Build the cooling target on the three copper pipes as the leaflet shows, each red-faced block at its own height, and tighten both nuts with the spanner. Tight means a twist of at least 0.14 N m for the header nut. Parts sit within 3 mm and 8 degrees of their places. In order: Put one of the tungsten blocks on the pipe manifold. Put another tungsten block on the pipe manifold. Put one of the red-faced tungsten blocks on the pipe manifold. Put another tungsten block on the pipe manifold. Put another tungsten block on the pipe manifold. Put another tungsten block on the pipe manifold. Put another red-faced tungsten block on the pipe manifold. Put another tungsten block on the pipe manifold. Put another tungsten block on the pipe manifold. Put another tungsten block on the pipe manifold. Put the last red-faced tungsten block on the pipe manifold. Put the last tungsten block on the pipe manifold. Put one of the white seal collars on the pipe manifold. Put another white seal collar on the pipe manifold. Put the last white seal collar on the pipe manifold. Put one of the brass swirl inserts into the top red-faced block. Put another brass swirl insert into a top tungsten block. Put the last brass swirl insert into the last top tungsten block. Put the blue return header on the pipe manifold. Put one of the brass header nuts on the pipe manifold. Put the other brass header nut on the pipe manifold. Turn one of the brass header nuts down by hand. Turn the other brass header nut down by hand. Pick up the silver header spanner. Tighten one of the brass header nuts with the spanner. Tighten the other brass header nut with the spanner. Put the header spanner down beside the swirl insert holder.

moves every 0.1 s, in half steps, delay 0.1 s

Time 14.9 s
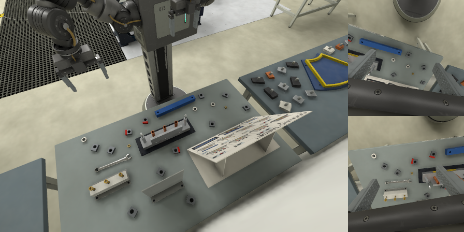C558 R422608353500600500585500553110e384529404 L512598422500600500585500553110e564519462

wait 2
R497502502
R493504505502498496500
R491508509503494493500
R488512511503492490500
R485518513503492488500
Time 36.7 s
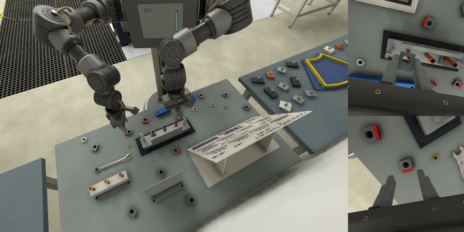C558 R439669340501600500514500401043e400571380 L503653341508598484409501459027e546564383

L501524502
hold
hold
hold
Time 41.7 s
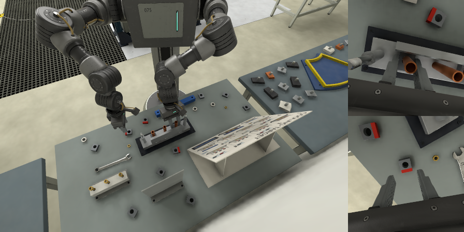C558 R439670340500600500515500401043e401572380 L501677342514594469409500458027e540580379

R502562499e496554491
R501554502e494556492
R500542500e497540495
R499522498
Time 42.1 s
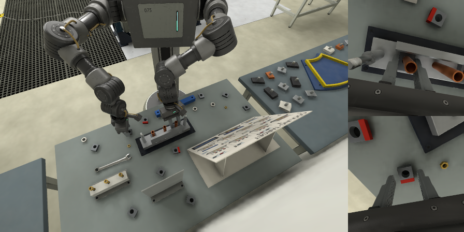C558 R439683340500600500515500401043e401583378 L501677342515594469409500458027e540580380

hold
hold
hold
R500500500500500500460 L500502500500500500515
R500500500500500500460
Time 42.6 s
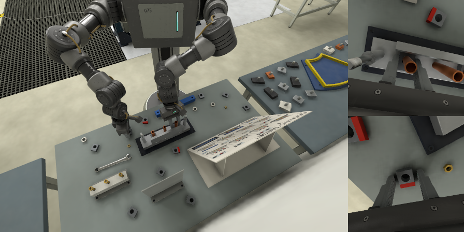C558 R439686340500600500515500401043e401585377 L501677342515594469409500458027e540580380

R500500500500500500460
R501500502500500500470
hold
hold
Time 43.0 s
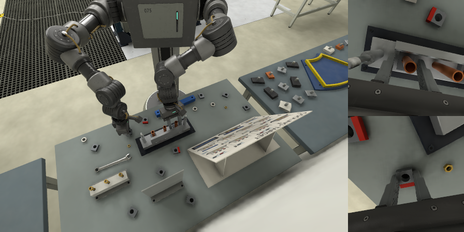C558 R439686340500600500515500401028e401585377 L501677342514594469409500458042e540580380

L501486502
L501458502
R502486499 L500422500e504440512
R506464498499504498500 L500392500e504418519
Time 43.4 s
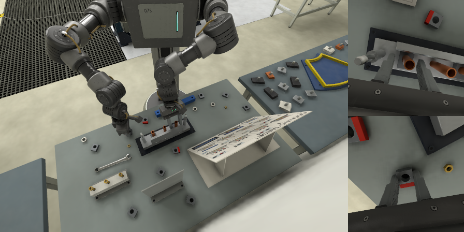C558 R439686340500600500515500401028e401585377 L501672342514594469409500458042e541578380

R524440500500516497500 L503384500e501402529
R550428501501536494500 L507398507e504414529
R574428497500554493500 L528430522503496500500e526438523
R584436494499568491500 L561462545506492501500
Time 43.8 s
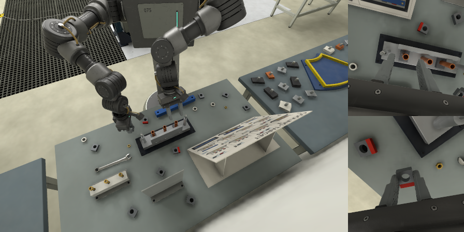C558 R448672340503600499492500400028e404578378 L503649344515594469410500457042e544558386

R589446493497576490500 L591482565507488503500
R589452493497578490500 L607492578508484504500e603462524
R587456494496580491500 L613496586512478506500e609462533
R590456495493580490500 L616498590513474508500e617474537
